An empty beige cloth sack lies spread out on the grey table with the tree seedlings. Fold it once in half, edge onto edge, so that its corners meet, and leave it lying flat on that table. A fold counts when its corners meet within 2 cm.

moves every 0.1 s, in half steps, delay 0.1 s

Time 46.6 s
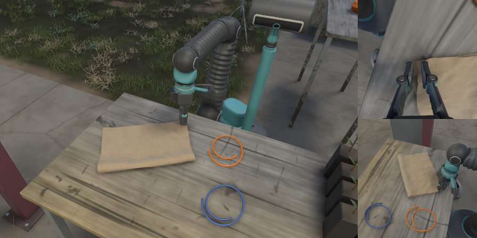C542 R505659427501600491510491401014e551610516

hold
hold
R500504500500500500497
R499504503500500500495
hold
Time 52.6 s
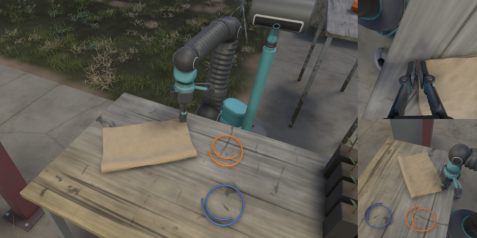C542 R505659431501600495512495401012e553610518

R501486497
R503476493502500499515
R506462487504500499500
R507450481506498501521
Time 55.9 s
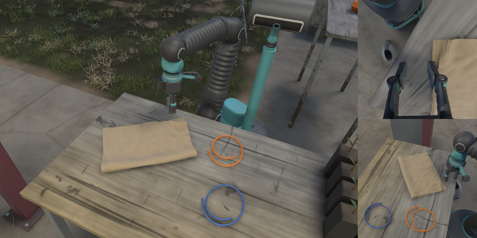C542 R494654439499600502521502402036e555610514

R503510440502498499497
R503514455
R502518470
R501520487
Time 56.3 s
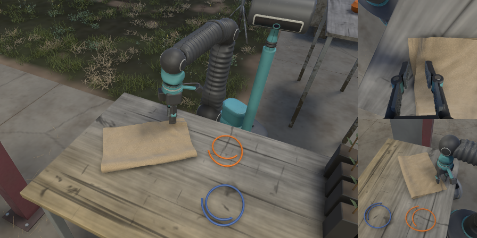C542 R495657428499600504522504403028e547608507

R501522494
R500514500
hold
hold
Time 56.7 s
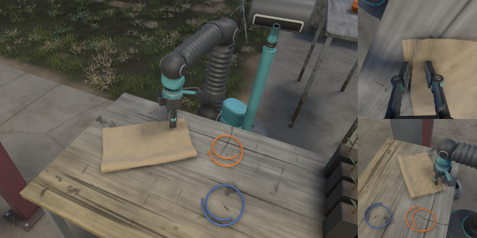C542 R495660427500600503522503403028e547608506

hold
R500502500500500500490
R501502497500500500482
R501502494
R502502492501500502473
R502502492
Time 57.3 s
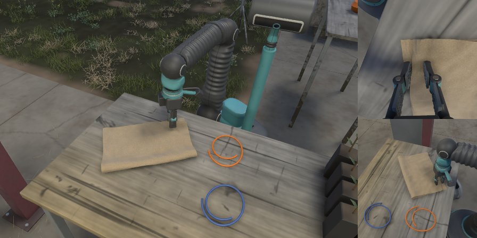C542 R495660426500600503522503403016e546608506

R502502492
R502502492
R502502492
R501502494
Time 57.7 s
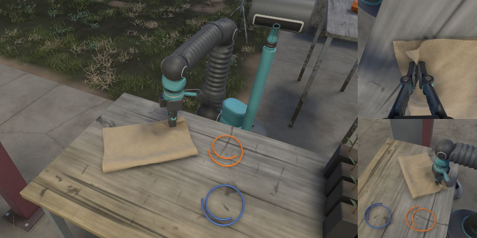C542 R495660424499600503522504403003e546608505

R499500496
R496490491
R490474485
R484456480
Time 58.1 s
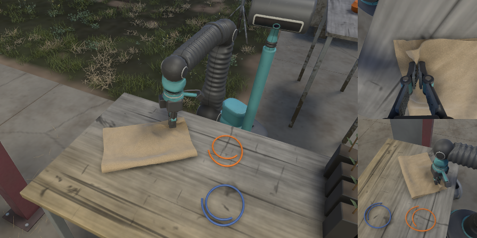C542 R495659423499600503522504403003e545608504

R479444473
R477440470
R477442470
R482452476
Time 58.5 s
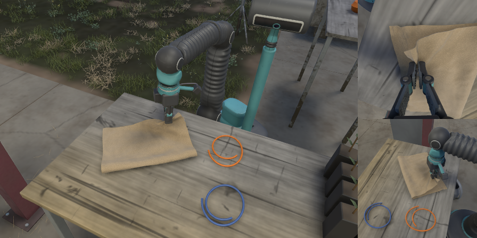C542 R491648418499600503522503403003e541608497

R486464483
R492480491
hold
hold
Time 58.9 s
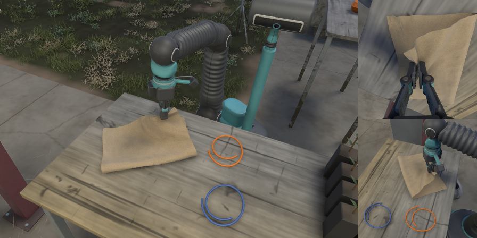C542 R488640414499600503522504403003e537608491

hold
R499498503499506498500
R499494506497512499500
R497492509497516499500
